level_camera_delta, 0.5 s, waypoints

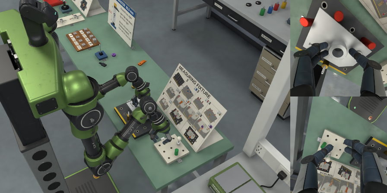R 77 1217 861, 0 100 -1, -88 0 47, 28, tips 0 -23 146, 12 22 146, -12 22 147. L -17 1285 1152, -4 100 2, 88 4 -47, 52, tips 0 35 146, 12 -34 146, -12 -34 146. Base. Camera 1367, 0 72 69, 100 0 0

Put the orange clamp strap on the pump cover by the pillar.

R500500500500500500499t500500500i500500500m500500500 L474437538499498499501t500500500i500500500m500500500 B500500500
